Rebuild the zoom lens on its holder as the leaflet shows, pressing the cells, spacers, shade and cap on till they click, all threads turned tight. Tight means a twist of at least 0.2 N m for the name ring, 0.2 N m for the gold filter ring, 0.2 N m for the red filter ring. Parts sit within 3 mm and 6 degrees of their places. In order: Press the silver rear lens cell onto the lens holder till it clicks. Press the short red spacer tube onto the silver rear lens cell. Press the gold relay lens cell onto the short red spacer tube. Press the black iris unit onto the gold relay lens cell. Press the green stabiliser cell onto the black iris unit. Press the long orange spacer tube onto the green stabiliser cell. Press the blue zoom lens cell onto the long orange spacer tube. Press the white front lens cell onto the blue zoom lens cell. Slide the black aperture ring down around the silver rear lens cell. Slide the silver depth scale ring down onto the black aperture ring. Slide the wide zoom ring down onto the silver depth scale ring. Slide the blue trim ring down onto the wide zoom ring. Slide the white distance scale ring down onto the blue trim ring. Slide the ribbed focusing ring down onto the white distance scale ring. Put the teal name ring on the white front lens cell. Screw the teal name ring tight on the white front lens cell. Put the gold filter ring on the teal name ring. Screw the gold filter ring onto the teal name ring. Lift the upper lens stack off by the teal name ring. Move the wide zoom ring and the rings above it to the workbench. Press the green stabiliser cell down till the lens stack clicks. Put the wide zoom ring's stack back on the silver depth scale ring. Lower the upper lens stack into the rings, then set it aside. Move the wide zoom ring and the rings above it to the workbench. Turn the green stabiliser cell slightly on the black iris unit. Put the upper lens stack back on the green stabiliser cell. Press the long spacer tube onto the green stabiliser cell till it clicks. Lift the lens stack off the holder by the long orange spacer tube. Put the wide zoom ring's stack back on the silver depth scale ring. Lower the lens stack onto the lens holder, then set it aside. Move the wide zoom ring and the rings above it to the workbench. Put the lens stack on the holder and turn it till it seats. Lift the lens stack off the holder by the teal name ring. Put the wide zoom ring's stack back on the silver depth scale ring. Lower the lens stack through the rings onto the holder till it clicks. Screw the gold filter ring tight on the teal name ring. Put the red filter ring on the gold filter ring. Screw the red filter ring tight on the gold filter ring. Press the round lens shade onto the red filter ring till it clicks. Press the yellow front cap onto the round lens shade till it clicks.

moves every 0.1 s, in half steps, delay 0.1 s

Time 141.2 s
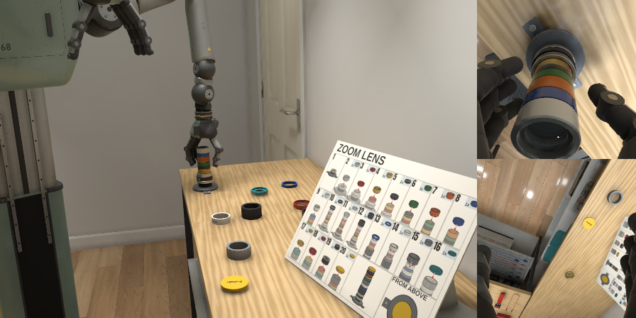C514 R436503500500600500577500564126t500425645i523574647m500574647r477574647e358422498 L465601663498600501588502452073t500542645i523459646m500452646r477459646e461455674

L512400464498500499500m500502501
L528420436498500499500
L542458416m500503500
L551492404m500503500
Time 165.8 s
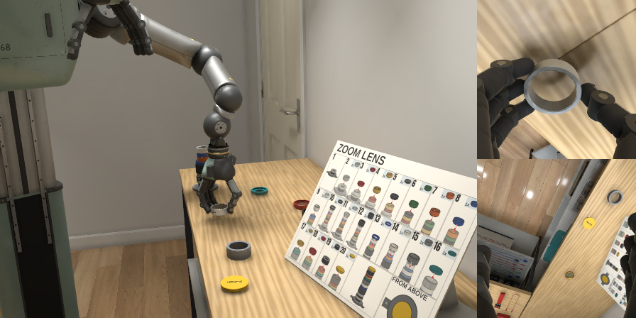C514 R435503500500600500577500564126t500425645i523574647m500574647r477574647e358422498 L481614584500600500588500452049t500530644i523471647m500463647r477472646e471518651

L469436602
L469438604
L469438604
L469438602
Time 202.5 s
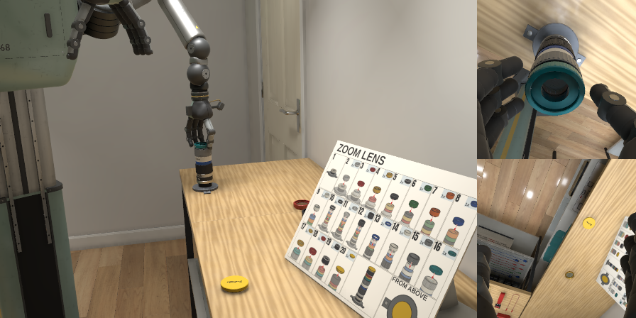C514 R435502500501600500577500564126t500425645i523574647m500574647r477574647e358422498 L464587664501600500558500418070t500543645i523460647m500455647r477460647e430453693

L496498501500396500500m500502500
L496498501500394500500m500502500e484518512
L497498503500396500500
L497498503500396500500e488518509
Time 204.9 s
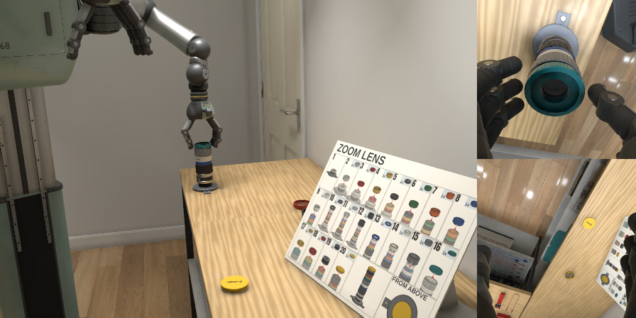C514 R435503500500600500577500564126t500425645i523574647m500574647r477574647e358422497 L464587664501600500406501465063t500540645i523460646m500459647r477460647e414474702

Li500499500r500499500
Lt500498500i500502500m500502500r500502500
L496500501500502500500t500494500i500506500m500505500r500506500
Lt500490500i500509500m500509500r500509500
L496498501500504500500t500488500i500511500m500511500r500511500
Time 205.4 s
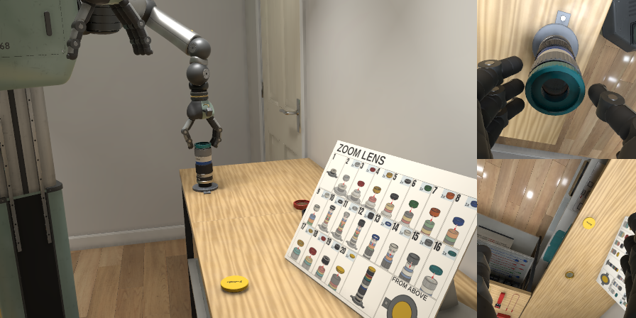C514 R435502500501600500577500564126t500425645i523574647m500574647r477574647e358422497 L463587664500600500406500466061t500540645i523461647m500461647r477461647e414474702

Lt500499500i500501500m500501500r500501500e498506500
L496498499500504498500t500495499i500500499m500503499r500500499
L496498501500504498500t500490497i500502499m500507498r500501499
L496498501500514500500t500487497i500505499m500509498r500505499
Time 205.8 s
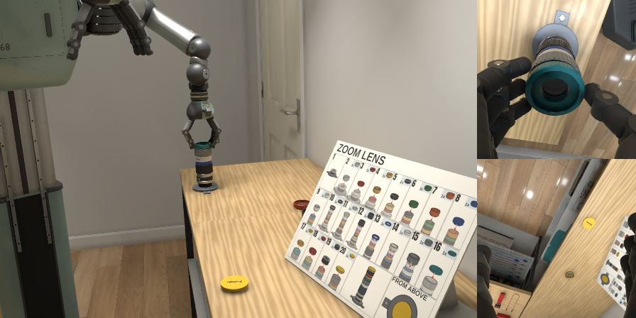C514 R435503500501600500577500564126t500425645i523574647m500574647r477574647e358422498 L463587664501600500405501468053t500535645i523467647m500464647r477467646e413475702

L498498500500528500500
L498498500500558500500t500486497i500506499m500515498r500507499
L498498500500588500500t500486497e514484497
L499498502500602498500i500505499m500515498
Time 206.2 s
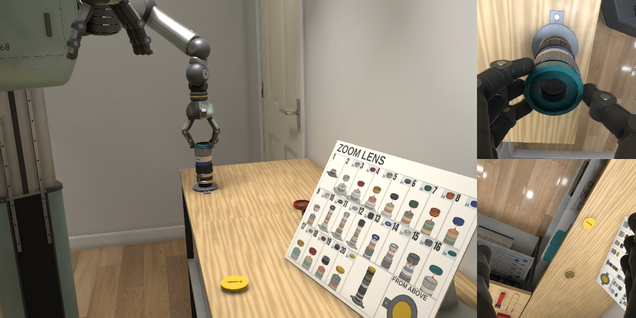C514 R435502500501600500577500564126t500425645i523574647m500574647r477574647e358422498 L463587664500600500400500492051t500532644i523471646m500464647r477470646e415473702

L499498502500602498500t500485497m500515498e511486495
L496498501500604500500
L496498501500602500500e517484494
L498498500500604498500
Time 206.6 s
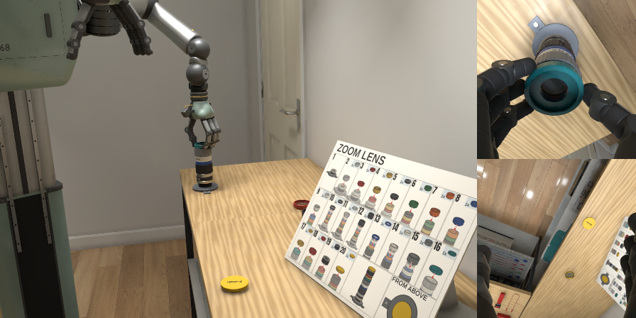C514 R435503500501600500577500564126t500425645i523574647m500574647r477574647e358422498 L463587664501600500417500556050t500532645i523472646m500464647r477471646e417469701

L498498500500602498500e511484495
L498498500500604500500
L498498500500604500500e515484494
L498498500500604500500
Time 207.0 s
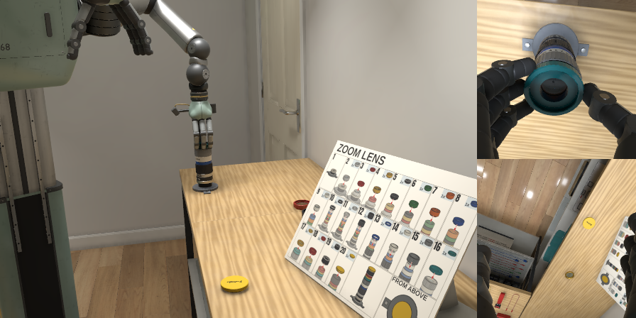C514 R435503500500600500577500564126t500425645i523574647m500574647r477574647e358422498 L464587665501600500481500598050t500532645i523472646m500464647r477471646e420465699

L498498500500604500500
L498498499500600498500e515486492
L498498499500602498500
L496498501500604500500e515488492
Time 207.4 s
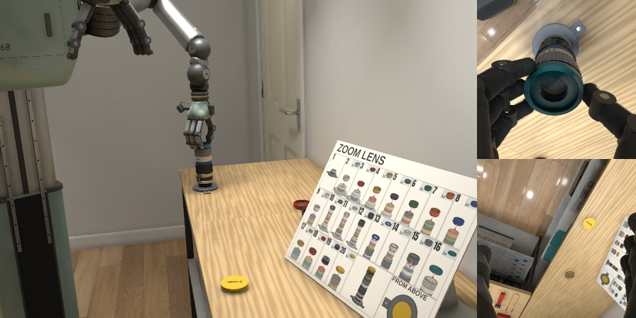C514 R435503500500600500577500564126t500425645i523574647m500574647r477574647e358422498 L464587664501600501563499577050t500532645i523472646m500464647r477471646e423461698

L496498499500604500500
L498498499500604500500
L496498499500602500500e517488492
L496498499500602500500
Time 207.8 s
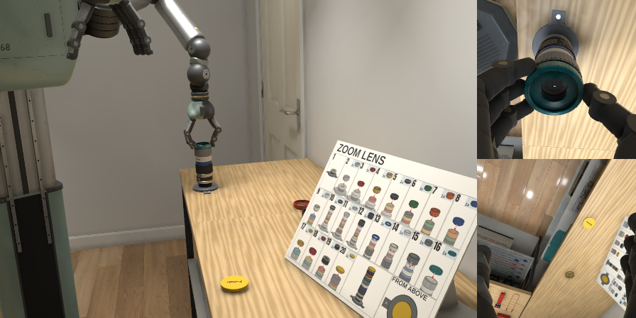C514 R435502500501600500577500564126t500425645i523574647m500574647r477574647e358422498 L464587664501600501600499509050t500532645i523472646m500464647r477471646e427457696

L496498499500602500500
L496498499498602500500e514488490
L496498499498604500500
L496498501500602498500e512490491
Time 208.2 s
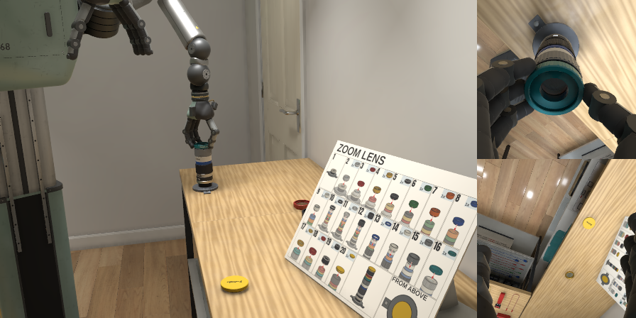C514 R435503500500600500577500564126t500425645i523574647m500574647r477574647e358422497 L464587663500600500577500437050t500532645i523472646m500464647r477471646e430454694

L496498501500602498500
L496498501500602500500e516490490
L496498501500598500500
L496498501500558498500
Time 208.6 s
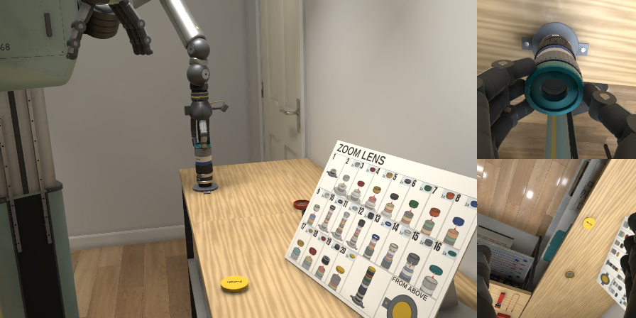C514 R435502500501600500577500564126t500425645i523574647m500574647r477574647e358422498 L464587663500600500510500401050t500532645i523472646m500464647r477471646e433452691

L496498501500520498500
L496496501500504500500
hold
hold
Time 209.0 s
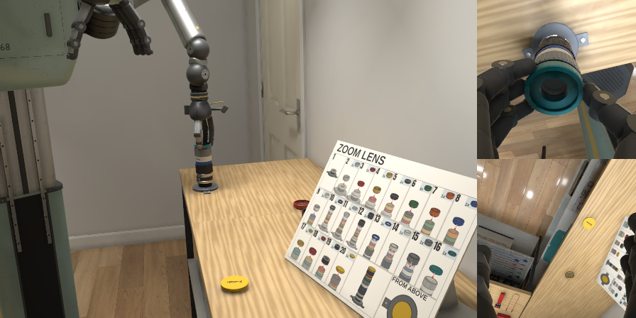C514 R435503500501600500577500564126t500425645i523574647m500574647r477574647e358422498 L464587663500600500484500401050t500532645i523472646m500464647r477471646e434450690

hold
hold
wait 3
L498496500500498500500t500492499i500502500m500508499r500502500
Lt500499500i500501500m500501500r500501500
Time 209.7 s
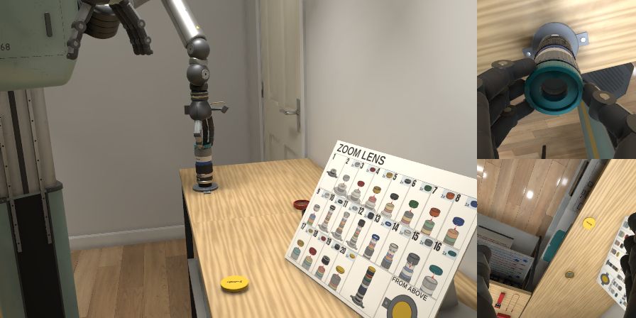C514 R435502500501600500577500564126t500425645i523574647m500574647r477574647e358422497 L464587663500600500484500401050t500532645i523472646m500464647r477471646e434450690

L496496501500498500500t500501500i500499500m500499500r500499500
L496496501500494498500
L498498500500484498500t500500499i500498500m500499500r500499500
L498498500500470500500t500501500i500498500m500499500r500498500e497508505
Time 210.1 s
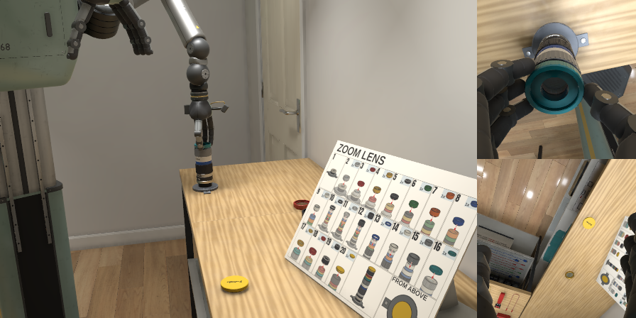C514 R435502500501600500577500564126t500425645i523574647m500574647r477574647e358422497 L464587663501600500487500401054t500535645i523471646m500463647r477470646e434450691

L498498500500440502500t500505500i500495500m500495500r500495500
L498498500500412500500t500509499i500489500m500491499r500490500e490514509
L498498500500400500500t500510500i500488501r500489501
L498496500500396500500t500507500m500495500e486516511
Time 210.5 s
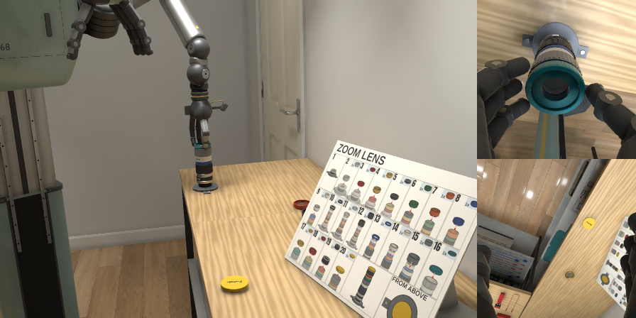C514 R435503500500600500577500564126t500425645i523574647m500574647r477574647e358422498 L464587664501600500539500408065t500540645i523464646m500457647r477464646e432452692

L498498500500396500500m500499500r500495500
L498498500500396500500t500501500i500498500m500502500e490518509
L497498503500396502500m500503500
L498498500500398500500e488518509
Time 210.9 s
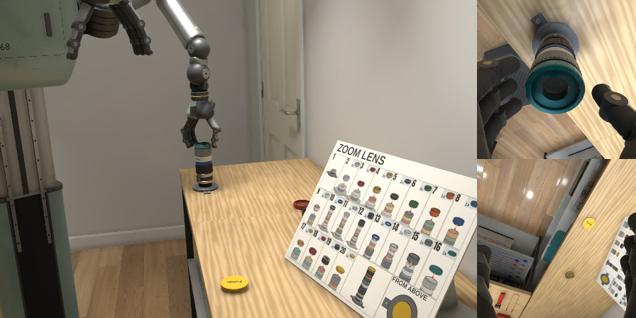C514 R435503500501600500577500564126t500425645i523574647m500574647r477574647e358422497 L464587664501600500593499463072t500545645i523458647m500455647r477457646e429455694

L496498501500398500500
L496498501500398500500e488518509
L496498501500396502500
L496500501500398502500e490520509
